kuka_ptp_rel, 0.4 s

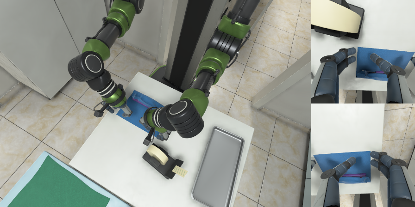R joints -21 31 65 40 -86 103, 603 59 61, 0 2 -100, 15 -99 -2, 33, tips 0 -26 146, 12 25 146, -12 25 147. L joints 8 17 86 41 -99 99, 578 216 60, 0 -1 -100, 15 -99 1, 33, tips 0 26 146, 12 -25 147, -12 -25 147. Torso joints 707. Base. Camera 749 303 669, -39 -23 -89, -61 79 7

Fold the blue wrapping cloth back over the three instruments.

R: PTP_REL {A1 -0.01, A2 -0.51, A3 -3.55, A4 0.15, A5 3.40, A6 -2.18}
R: GRIP(33.3)
L: PTP_REL {A1 -0.22, A2 -0.35, A3 -3.93, A4 -0.32, A5 3.00, A6 -3.02}
L: GRIP(33.2)
